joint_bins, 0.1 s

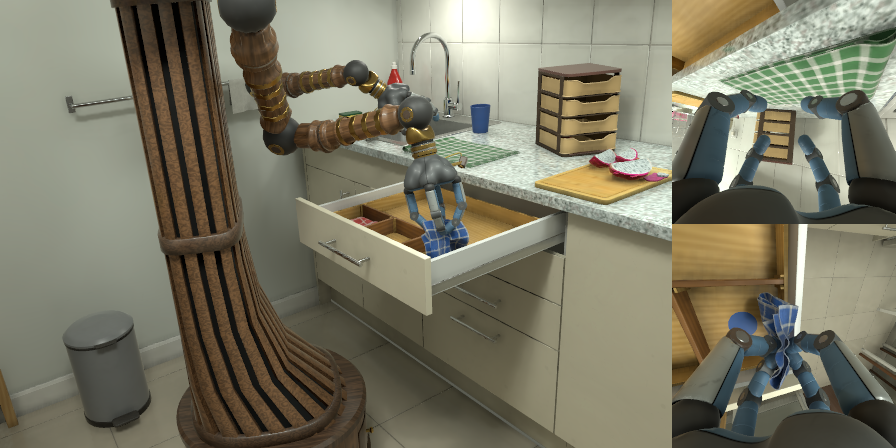R joints -88 41 115 129 -45 -88 65, 473 -303 889, 13 -28 -95, -36 -91 22, 5, tips 0 -14 174, 12 1 172, 2 11 172, -10 -5 171. L joints 96 56 -117 137 17 -58 4, 603 289 1019, 76 -15 -64, -38 70 -61, 72, tips 0 46 179, 46 0 179, 0 -46 179, -46 0 179. Torso joints 454. Base. Camera 101 -1552 1413, 9 93 -35, 99 -13 -8

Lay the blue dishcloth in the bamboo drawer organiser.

127 129 131 127 130 130 129 0 128 128 128 128 128 128 128 128 128 128 128 128 128 128 128 128 128 128 128 94 128 128 128 128 128 128 128 128 128 128 128 128 128 128 128 128
